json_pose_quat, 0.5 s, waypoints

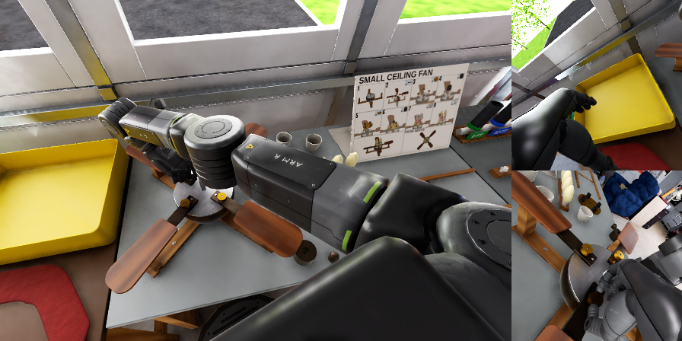R 499 -34 111, 0 0 -100, -77 -64 0, 11, tips 18 28 108, 18 63 109, 6 45 63, -10 43 56, -22 42 51. L 446 352 325, 0 0 -100, -100 0 0, 96, tips 15 12 123, 21 -106 124, 4 -106 125, -13 -107 122, -28 -104 102. Base. Head -28 52. Camera 61 -31 645, 54 -29 -79, -47 -88 1
{"right": {"position": [0.499, -0.034, 0.111], "rotation": [0.001, 0.905, -0.426, 0.000], "gripper": 0.011, "thumb": [0.018, 0.028, 0.108], "index": [0.018, 0.063, 0.109], "middle": [0.006, 0.045, 0.063], "ring": [-0.010, 0.043, 0.056], "little": [-0.022, 0.042, 0.051]}, "left": {"position": [0.446, 0.352, 0.325], "rotation": [0.002, 0.707, -0.707, 0.000], "gripper": 0.096, "thumb": [0.015, 0.012, 0.123], "index": [0.021, -0.106, 0.124], "middle": [0.004, -0.106, 0.125], "ring": [-0.013, -0.107, 0.122], "little": [-0.028, -0.104, 0.102]}, "base": [0.000, 0.000, 0.000], "head": [-0.488, 0.909]}

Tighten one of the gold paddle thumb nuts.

{"right": {"position": [0.499, -0.036, 0.111], "rotation": [0.001, 0.934, -0.356, 0.002], "gripper": 0.025, "thumb": [0.017, 0.019, 0.108], "index": [0.017, 0.072, 0.108], "middle": [0.006, 0.044, 0.069], "ring": [-0.010, 0.042, 0.061], "little": [-0.021, 0.040, 0.056]}, "left": {"position": [0.447, 0.352, 0.325], "rotation": [0.001, 0.707, -0.707, 0.000]}, "head": [-0.486, 0.907]}
